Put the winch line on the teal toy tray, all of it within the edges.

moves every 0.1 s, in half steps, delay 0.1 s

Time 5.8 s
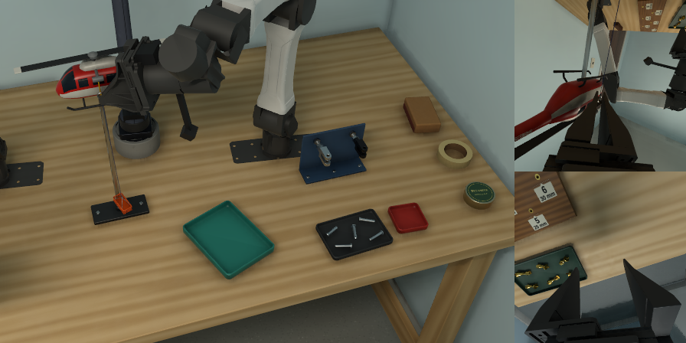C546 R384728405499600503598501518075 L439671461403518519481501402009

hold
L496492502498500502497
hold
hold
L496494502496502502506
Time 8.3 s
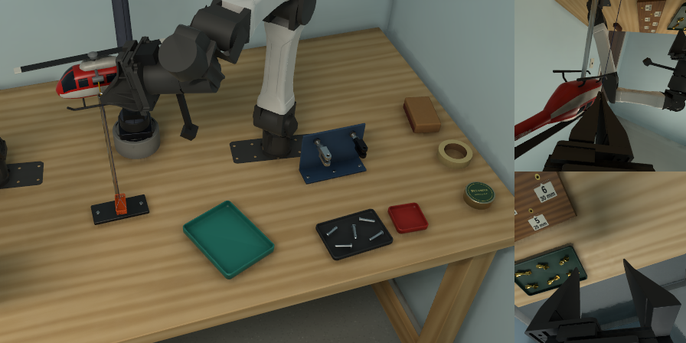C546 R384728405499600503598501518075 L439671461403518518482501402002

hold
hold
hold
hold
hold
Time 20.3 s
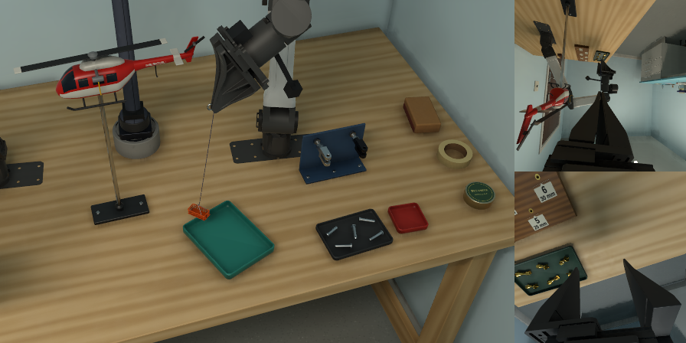C546 R384728405499600503598501518075 L484673455423548459541490410002

hold
hold
hold
hold
hold
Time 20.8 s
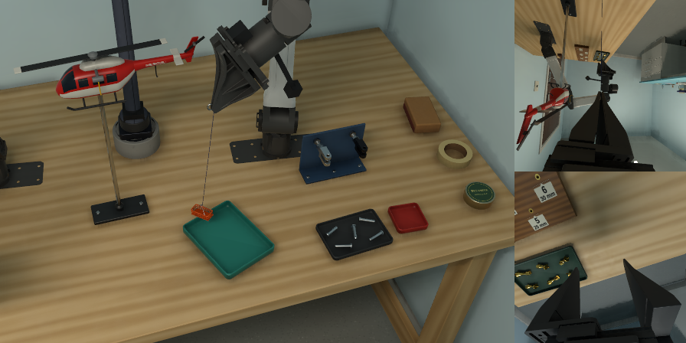C546 R384728405499600503598501518075 L484673455423548459541490410002

hold
hold
hold
hold
hold
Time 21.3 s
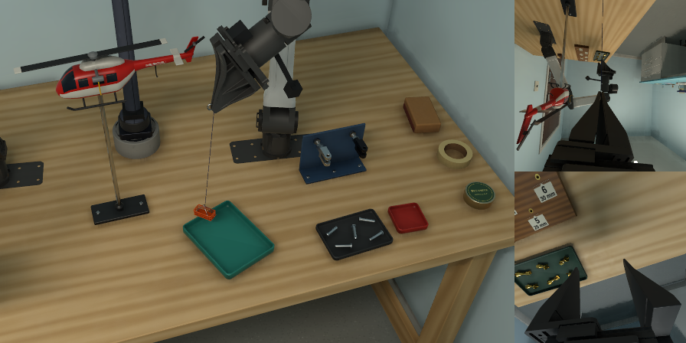C546 R384728405499600503598501518075 L484673455423548459541490410002

hold
hold
hold
hold
hold
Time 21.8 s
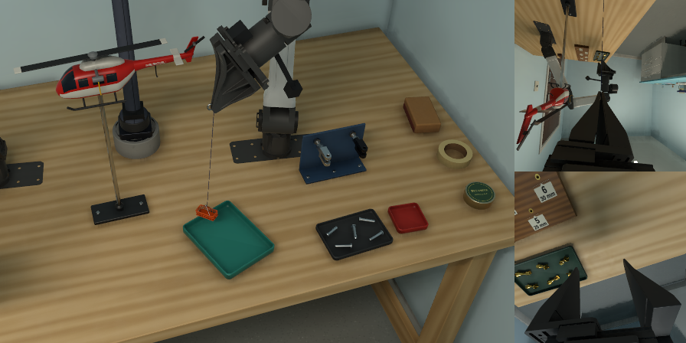C546 R384728405499600503598501518075 L484673455423548459541490410002

hold
hold
hold
hold
hold
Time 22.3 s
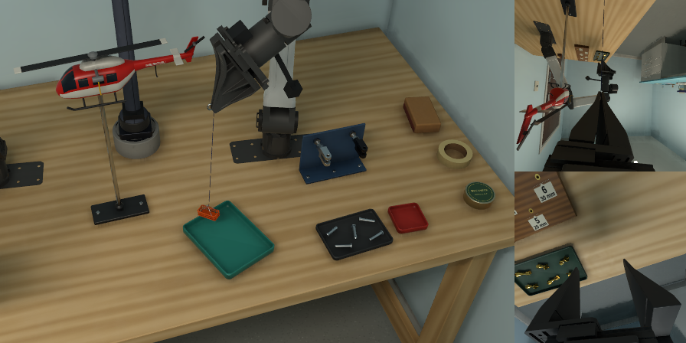C546 R384728405499600503598501518075 L484673455423548459541490410002

hold
hold
hold
hold
hold
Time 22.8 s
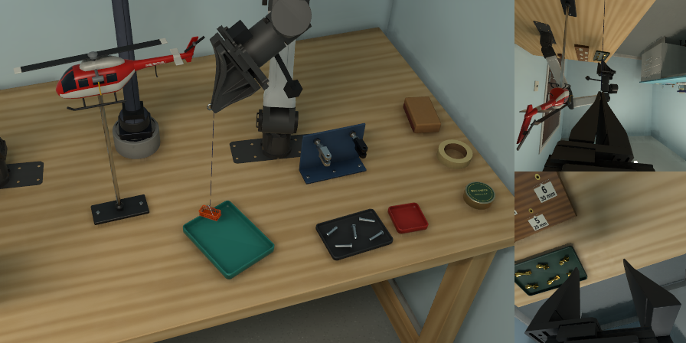C546 R384728405499600503598501518075 L484673455423548459541490410002

hold
hold
hold
hold
L504510498500500496500
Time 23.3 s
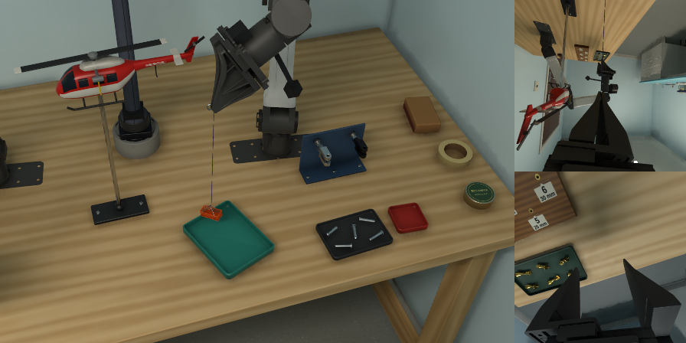C546 R384728405499600503598501518075 L484673455423548459541490410002

L506524498498500492500
L508546496502500488500
L512564494504498488500
L520574490508496488500
L528576484508496486500
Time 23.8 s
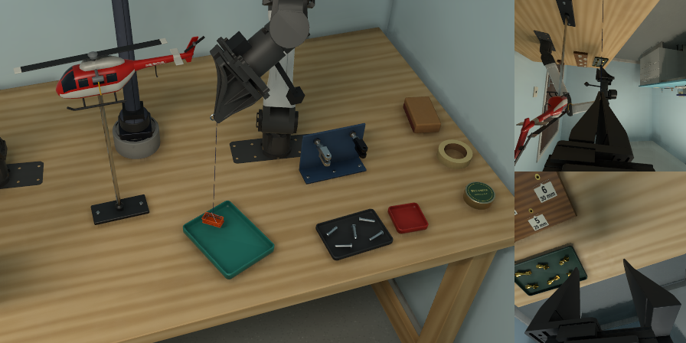C546 R384728405499600503598501518075 L486680455426553459541489410002

L534574482508498486500
L536574478510498486500
L534578476512498484500
L530580474512500484500
L522580476512502484500
